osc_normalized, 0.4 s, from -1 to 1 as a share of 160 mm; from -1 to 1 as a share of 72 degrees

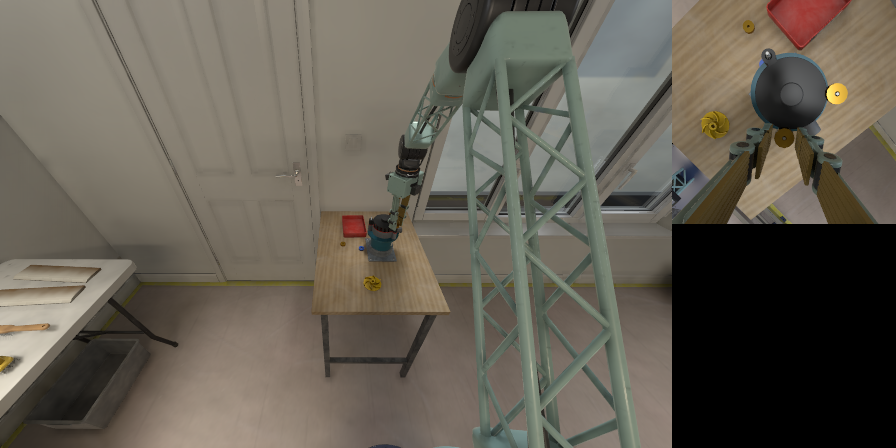R 866 -60 218, 0 0 -100, 66 -75 0, 37. Base. Camera 66 211 830, 79 0 -61, 0 -100 0

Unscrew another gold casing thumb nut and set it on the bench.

[0.000, 0.001, -0.002, -0.001, 0.001, -0.489, 0.58, 0.000, 0.000, 0.000]
